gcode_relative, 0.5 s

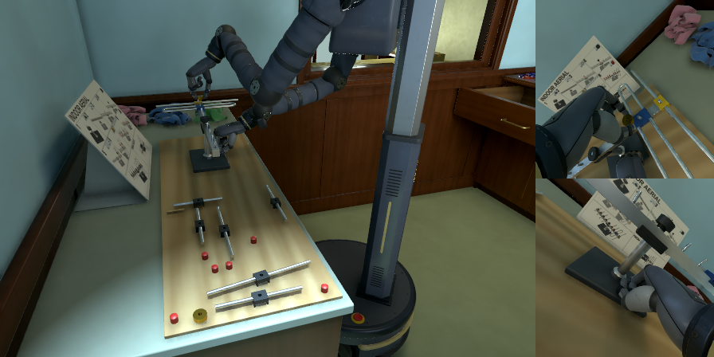R 474 165 790, 26 24 -93, 71 60 35, 0, tips 34 68 99, 20 42 63, 5 40 64, -10 37 58, -22 37 55. L 578 97 978, -1 1 -100, -83 -56 0, 9, tips 15 -30 124, 16 -63 126, 6 -45 62, -10 -43 56, -22 -42 51. Base. Camera -166 1140 1298, 37 -80 -46, -91 -42 -1

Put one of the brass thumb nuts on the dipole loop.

T2 G91 G1 X11.4 Y-8.3 Z-8.4 A-0.2 B-0.1 C1.0 S0.0
